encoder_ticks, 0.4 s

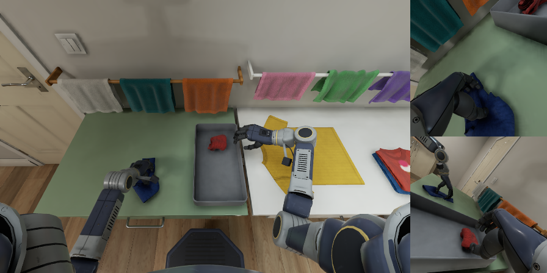R joints 22 18 -2 77 66 -91 -85, 486 -154 953, 17 44 -88, 33 82 47, 37, tips 15 21 124, 21 73 125, 4 73 125, -13 73 122, -28 76 109. L joints -53 -22 49 96 15 -48 2, 395 258 819, -6 0 -100, -100 2 6, 57, tips 16 -18 126, 20 -84 126, 4 -97 125, -13 -93 122, -28 -94 107. Torso joints 708. Base. Head 0 55. Camera 105 0 1559, 57 0 -82, 0 -100 0
2303,2253,2027,2924,2794,1010,1080,37,15,21,124,21,73,125,4,73,125,-13,73,122,-28,76,109,1447,1799,2610,3145,2224,1499,2076,57,16,-18,126,20,-84,126,4,-97,125,-13,-93,122,-28,-94,107,708,0,0,2048,2048,2674

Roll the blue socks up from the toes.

2303,2253,2027,2924,2794,1010,1080,37,15,21,124,21,72,125,4,73,125,-13,73,122,-28,75,109,1445,1802,2612,3140,2223,1492,2075,36,16,-24,123,20,-73,124,4,-79,125,-13,-74,122,-28,-76,109,708,0,0,2048,2048,2674
